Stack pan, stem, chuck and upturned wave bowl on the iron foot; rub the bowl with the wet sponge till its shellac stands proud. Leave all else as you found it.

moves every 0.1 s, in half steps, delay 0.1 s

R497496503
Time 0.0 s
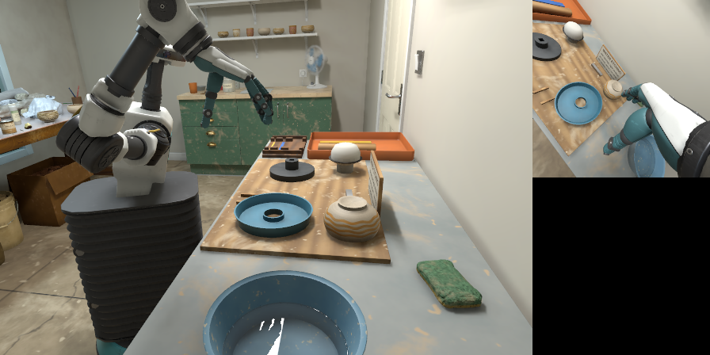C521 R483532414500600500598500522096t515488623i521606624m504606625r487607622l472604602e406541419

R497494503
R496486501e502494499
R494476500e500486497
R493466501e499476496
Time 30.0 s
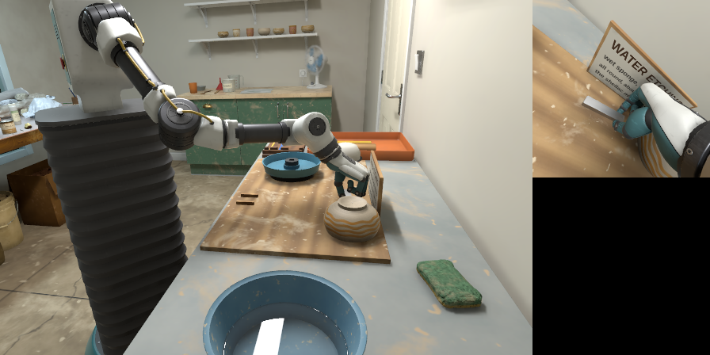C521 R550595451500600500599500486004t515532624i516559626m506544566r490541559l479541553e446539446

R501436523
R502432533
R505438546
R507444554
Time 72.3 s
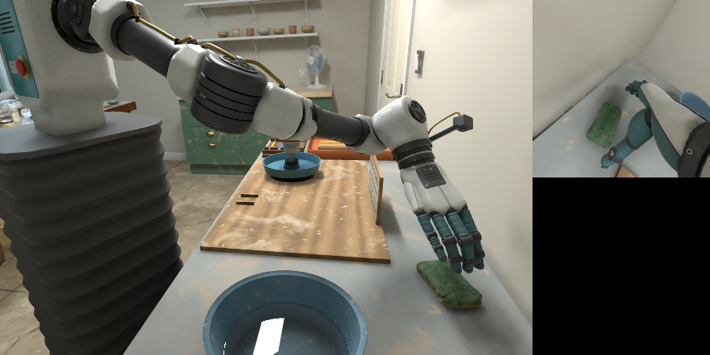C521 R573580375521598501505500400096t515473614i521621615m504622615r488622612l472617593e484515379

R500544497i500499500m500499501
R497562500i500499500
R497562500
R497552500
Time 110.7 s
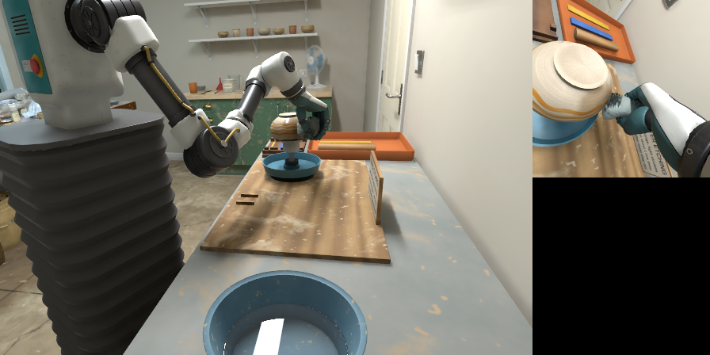C521 R525560492508599485586501551000t515547621i522559625m504555624r487551622l472554609e461555433

R461490497493518498500
R484498500497508500500
R494500500
hold
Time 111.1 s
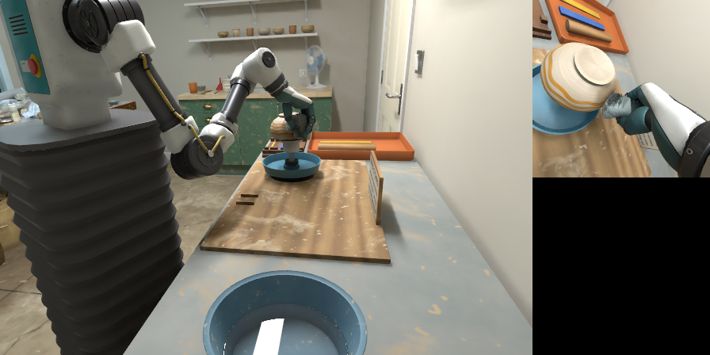C521 R520559492508598482590501543000t515547621i522559625m504555624r487551622l472554609e455558439

hold
hold
R494498502
R497498503
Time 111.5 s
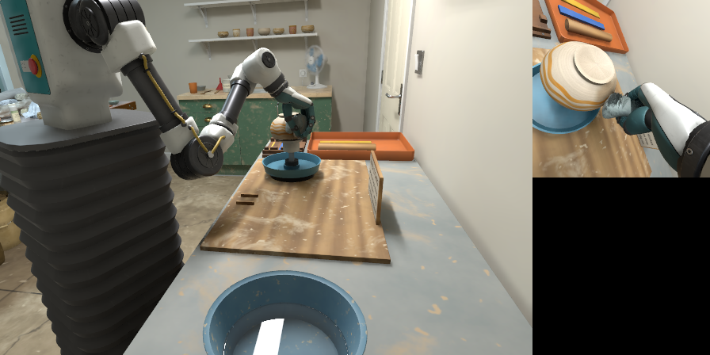C521 R520559492507598482590501543000t515547621i522559625m504555624r487551622l472554609e455558439

R515488508497496497500
R540474519491490492500
R551472535489482491500
R546482550492476491500
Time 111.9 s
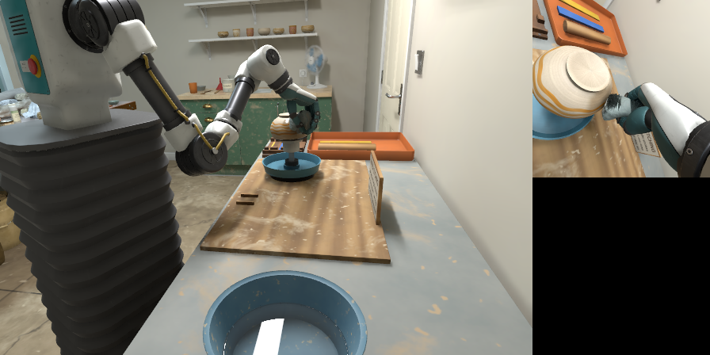C521 R527556495512597478587500549000t515547621i522559625m504555624r487551622l472554609e459556445

R511486528493492492500
R466484487492522494500
R436488471495536497500
R425496480499534498500
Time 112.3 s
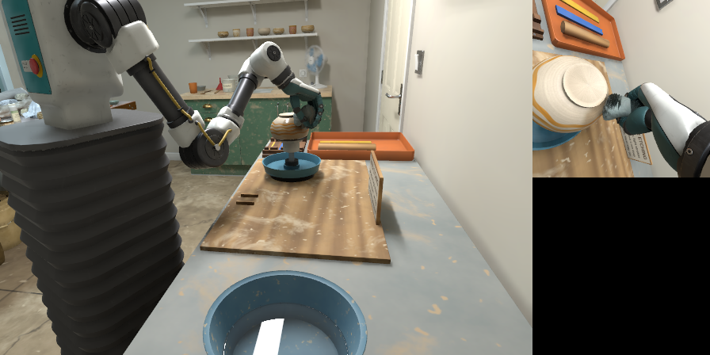C521 R526554496515595473589499545000t515547621i522559625m504555624r487551622l472554609e457556452

R465500490500514500500
R523500499501490502500
R563504515503470503500
R570510535505458503500
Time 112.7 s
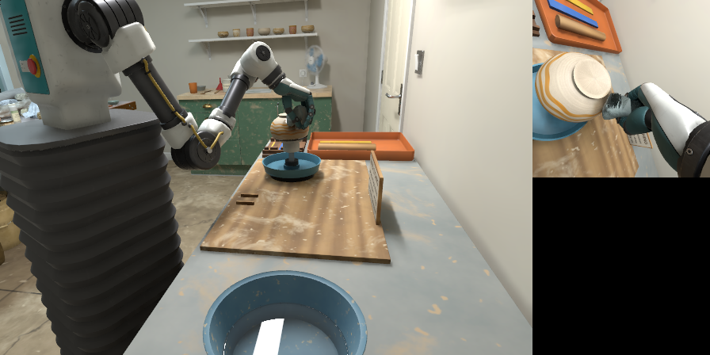C521 R526554496514596474589499545000t515547621i522559625m504555624r487551622l472554609e456557451

R530508516507478502500
R478502477507514502500
R435498464504536502500
R417498477500538500500
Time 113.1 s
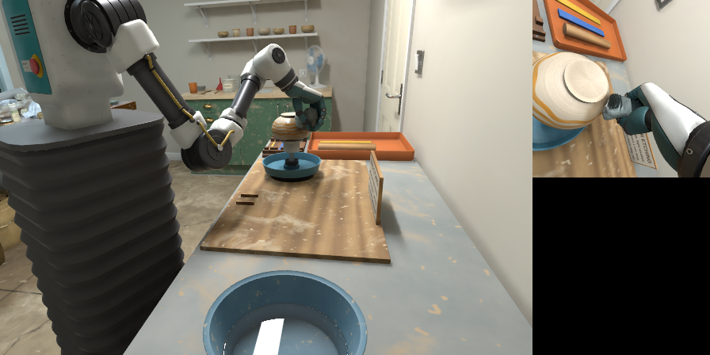C521 R525556494512597478590499544000t515547621i522559625m504555624r487551622l472554609e456557446

R459494498496514498500
R527488513493482498500
R567486532493460498500
R564492548493454498500
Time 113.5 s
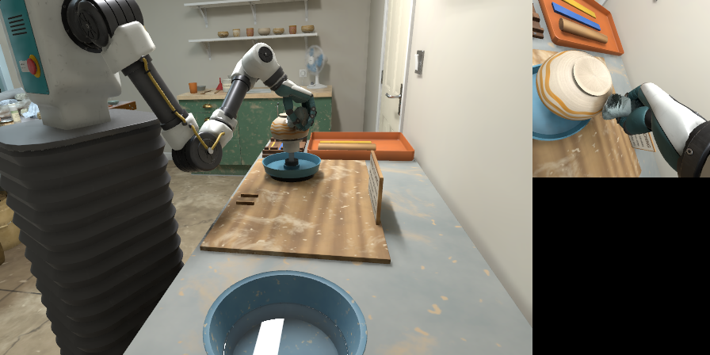C521 R524555495514596476589499545000t515547621i522559625m504555624r487551622l472554609e454558450

R523494527495478497500
R473490487499514498500
R436494465500538500500
R424502470503544500500
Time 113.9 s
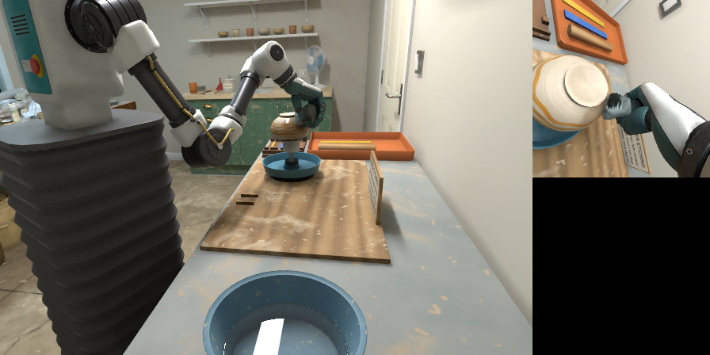C521 R525554496515595473588500548000t515547621i522559625m504555624r487551622l472554609e456557452

R469508485505520503500
R536510498507482505500
R575518517509458508500
R579530537515450511500
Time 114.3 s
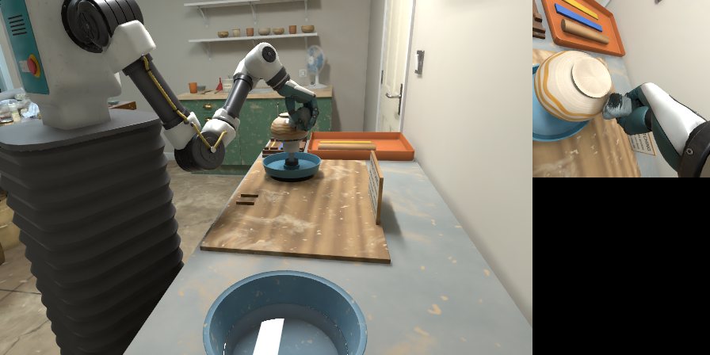C521 R528557496513597479585500552000t515547621i522559625m504555624r487551622l472554609e461555443

R537538516518476511500
R479542466520516512500
R429544448520540512500
R408544463521544509500
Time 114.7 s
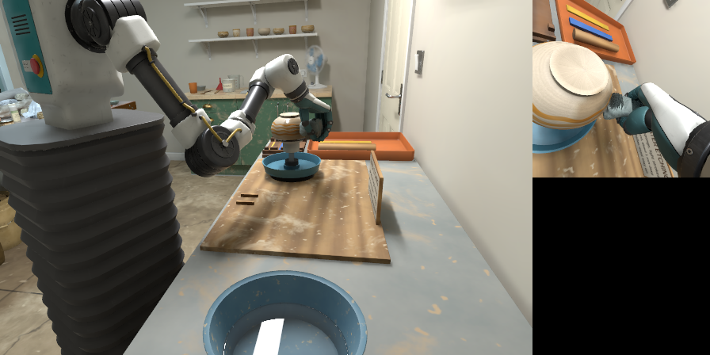C521 R530565494505599490584501554000t515547621i522559625m504555624r487551622l472554609e465552430

R455540494518518508500
R534530518512480508500
R577520544508456506500
R574512565507452505500
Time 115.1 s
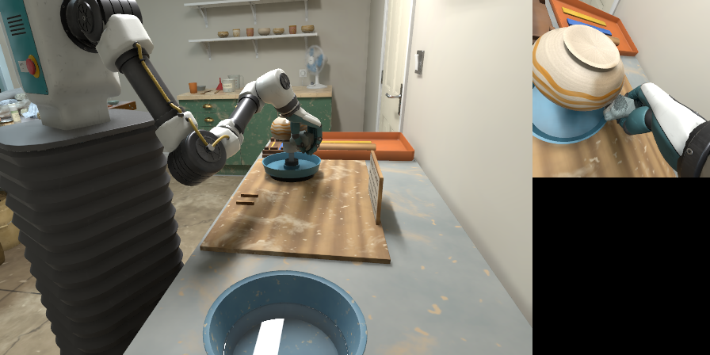C521 R526572493499600501586501551000t515547621i522559625m504555624r487551622l472554609e461552418

R530506538505476503500
R476500481501514502500
R430496452499538498500
R411492460500544497500
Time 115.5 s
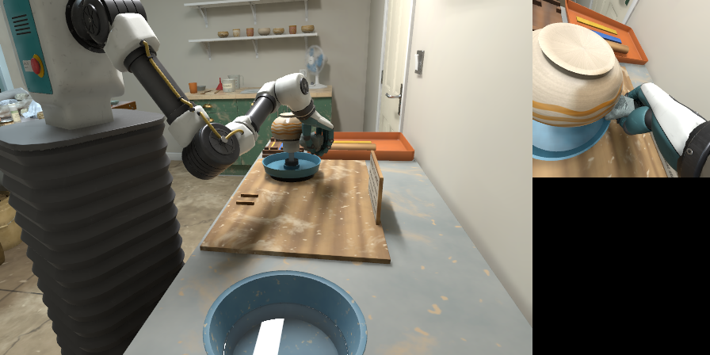C521 R530575496496600504582502557000t515547621i522559625m504555624r487551622l472554609e466549420

R457494487499520498500
R534496513497482500500
R579494540496458498500
R579486561495452497500
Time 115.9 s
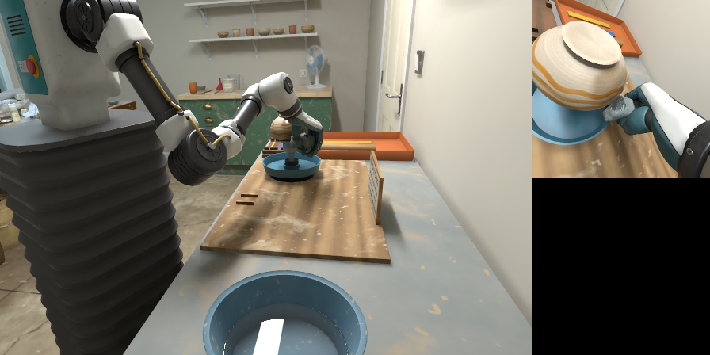C521 R529574496497600503581501558000t515547621i522559625m504555624r487551622l472554609e465549419

R532480531493478495500
R477476473492516494500
R431474441489540491500
R410468451488544492500
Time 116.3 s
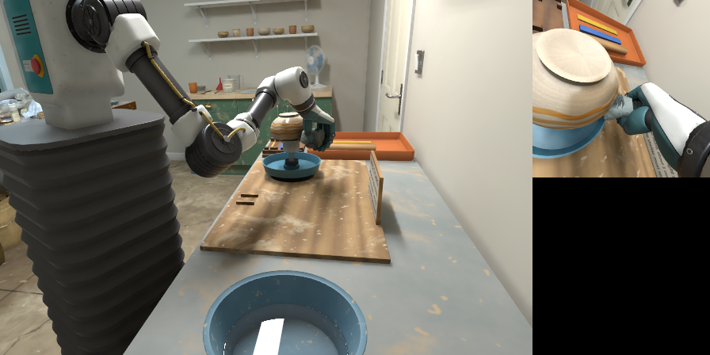C521 R529570494501600496583501556000t515547621i522559625m504555624r487551622l472554609e465550420

R455462481488520492500
R534458515488482492500
R574458547485460492500
R567466566485456492500
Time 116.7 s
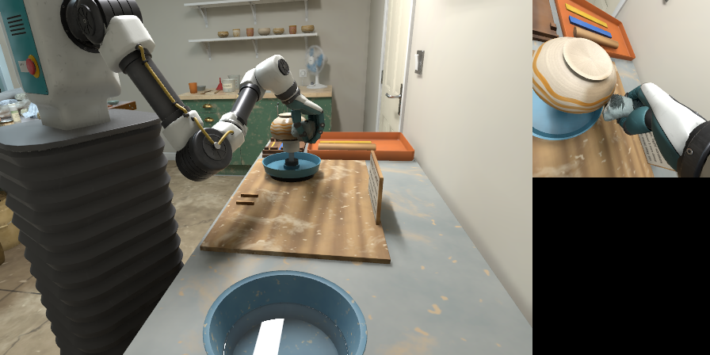C521 R531562495508599488580501560000t515547621i522559625m504555624r487551622l472554609e466551429

R538476560490466495500
R510488533496482495500
R498494513
hold
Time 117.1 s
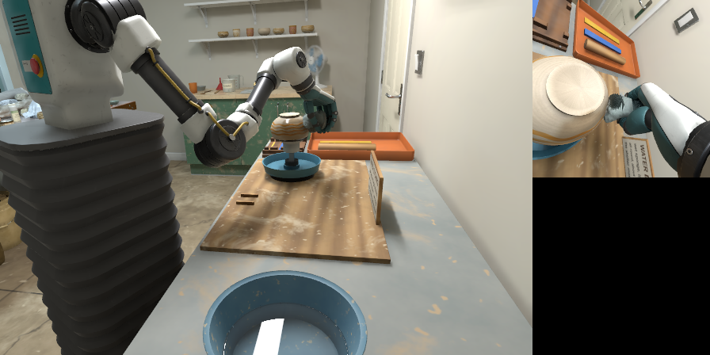C521 R536559503513598485570502572000t515547621i522559625m504555624r487551622l472554609e468551440

hold
hold
hold
hold
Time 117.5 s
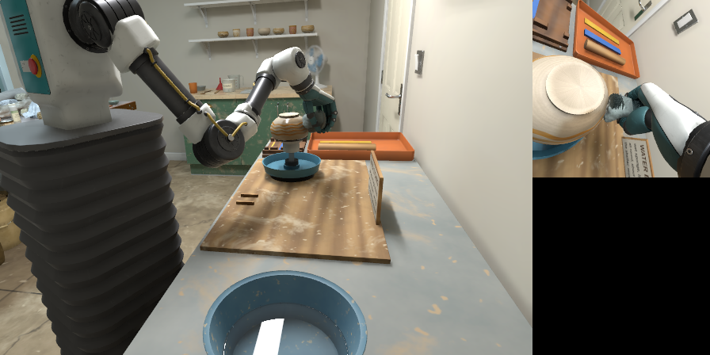C521 R536559503513598485570502572000t515547621i522559625m504555624r487551622l472554609e468551440

R458484470498532494500
R419472443492562488500
R397474451491568487500
R407484480491552492500
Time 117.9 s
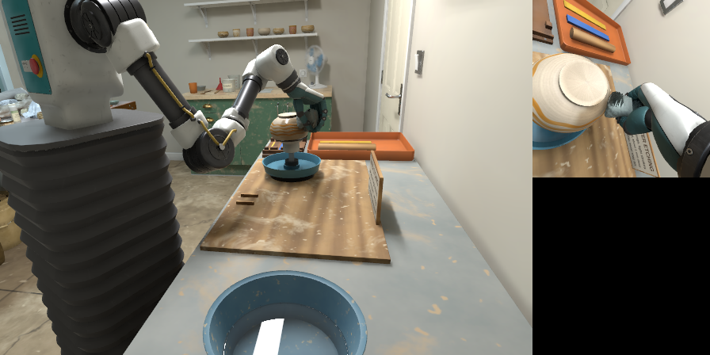C521 R524556495513597478589498545000t515547621i522559625m504555624r487551622l472554609e455558447

R466486503490518495500
R533486517490484498500
R569494531494460500500
R561500537498456501500
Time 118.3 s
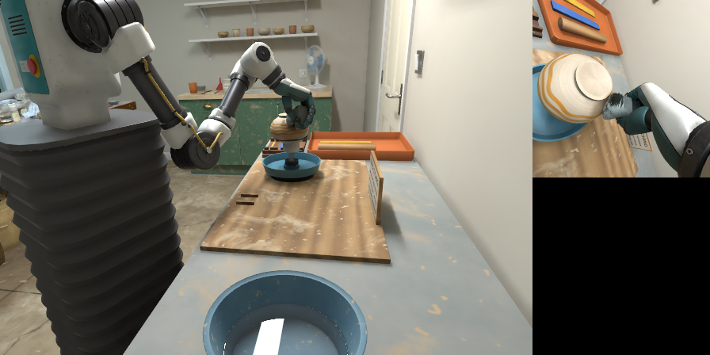C521 R526554497516595474587499549000t515547621i522559625m504555624r487551622l472554609e456557452

R513500510501486502500
R465496475504520502500
R430502465504540502500
R431506475505538503500
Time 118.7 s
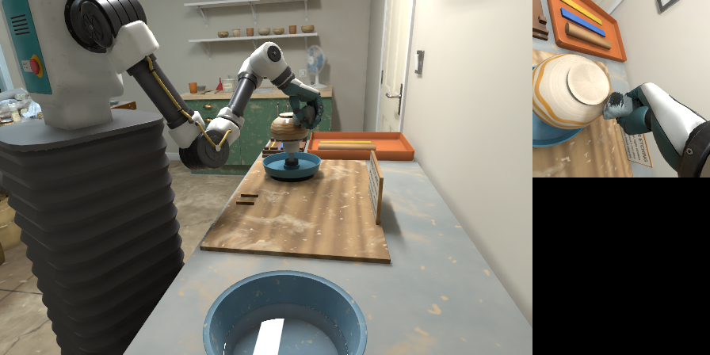C521 R525554496515596475588499548000t515547621i522559625m504555624r487551622l472554609e457557450

R486506493505506503500
R549504508503470503500
R575502533500452503500
R562500547498456501500
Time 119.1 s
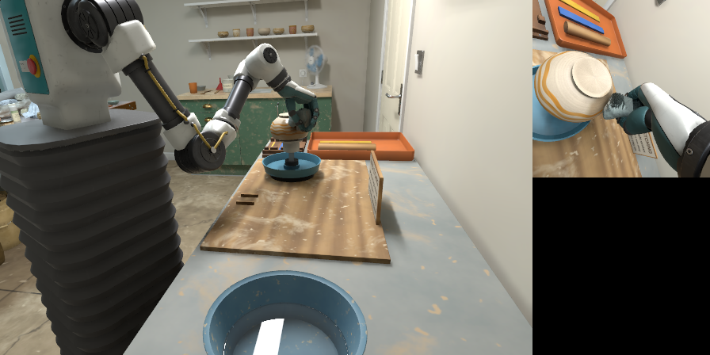C521 R526556495513597478586500551000t515547621i522559625m504555624r487551622l472554609e456557446

R508492519497488497500
R457484481495522494500
R427486470493540495500
R428490480495540497500
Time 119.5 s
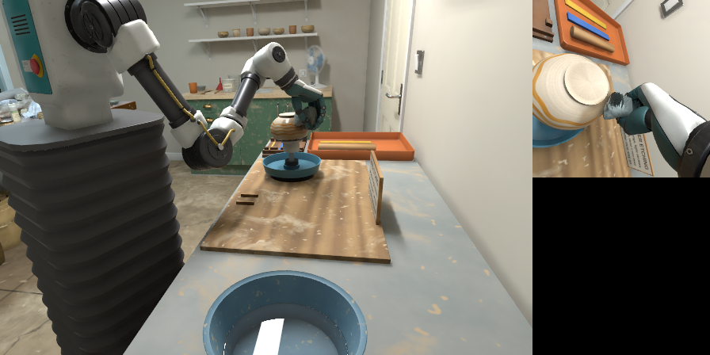C521 R525555496514596475587500549000t515547621i522559625m504555624r487551622l472554609e456557450

R479492497496508498500
R539494514497472500500
R567500532500454503500
R556506541503456503500
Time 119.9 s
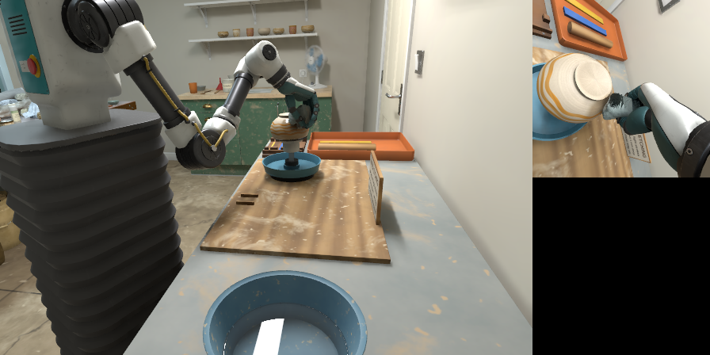C521 R528554498517595475581501558000t515547621i522559625m504555624r487551622l472554609e460555449

R514508507507488505500
R469508464510524505500
R433516447512544508500
R431528456515540508500
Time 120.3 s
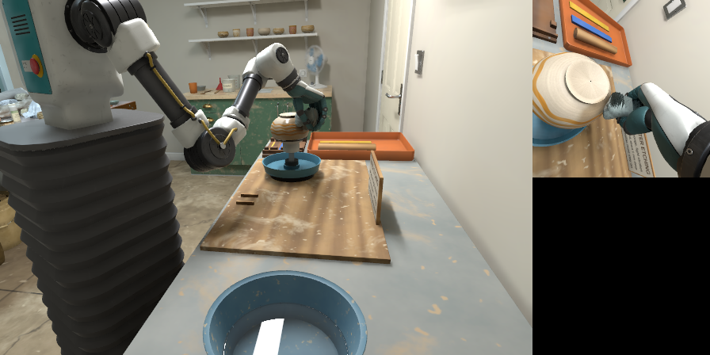C521 R528556496513597479583501555000t515547621i522559625m504555624r487551622l472554609e462555443

R487538482516508510500
R552544505516474513500
R578546536517456514500
R570546564517454514500
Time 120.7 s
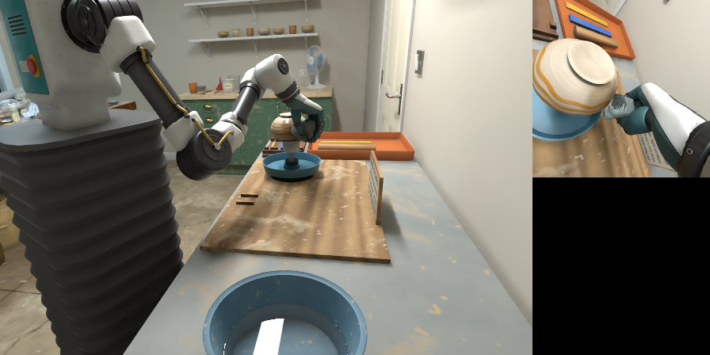C521 R528565493505599490583502556000t515547621i522559625m504555624r487551622l472554609e463553428

R520536536515482511500
R466524479512518508500
R426516453510540505500
R412508462507544502500
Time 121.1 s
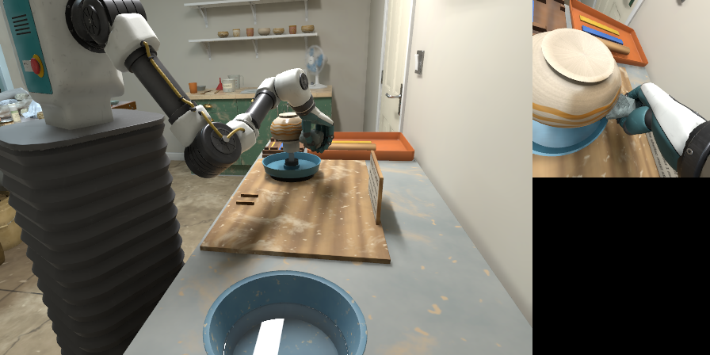C521 R530573496497600500580502560000t515547621i522559625m504555624r487551622l472554609e467549421

R465504493504514502500
R538504520501478502500
R577500547498456501500
R572496565500454500500
